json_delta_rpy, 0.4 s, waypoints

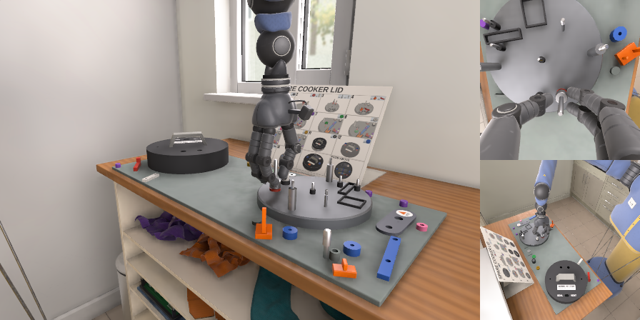R 715 -177 69, 4 1 -100, -97 -25 -5, 23, tips 0 -23 176, 15 22 178, -15 23 178. Base. Camera 362 -701 278, 43 86 -27, 89 -45 -1

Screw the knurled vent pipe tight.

{"arm": {"position": {"x": -0.9, "y": 1.5, "z": -0.3}, "rotation": {"roll": -0.1, "pitch": 0.4, "yaw": 44.0}, "thumb": {"thumb_x": 0.0, "thumb_y": 0.2, "thumb_z": 0.0}, "index": {"index_x": 0.0, "index_y": -0.3, "index_z": -0.1}, "middle": {"middle_x": 0.0, "middle_y": 0.4, "middle_z": -0.1}}}
